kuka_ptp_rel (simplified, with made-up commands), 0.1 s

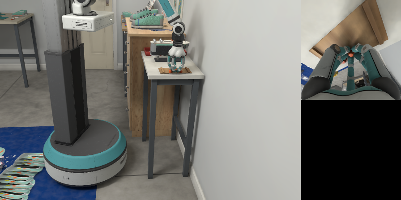R joints -4 55 92 1 33 73, 630 46 838, 0 0 -100, 35 -94 0, 17, tips 0 -16 147, 16 -5 147, 10 14 147, -10 13 147, -16 -5 147. Torso joints 772. Camera 830 -1531 1379, -20 88 -43, 97 23 3

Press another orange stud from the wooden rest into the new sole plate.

GRIP(0.3)
SET_thumb({thumb_x 0.0, thumb_y 4.1, thumb_z -2.0})
SET_index({index_x -5.3, index_y 1.5, index_z -3.4})
SET_middle({middle_x -3.3, middle_y -4.8, middle_z -2.9})
SET_ring({ring_x 3.5, ring_y -4.7, ring_z -3.5})
SET_little({little_x 5.0, little_y 1.7, little_z -3.0})
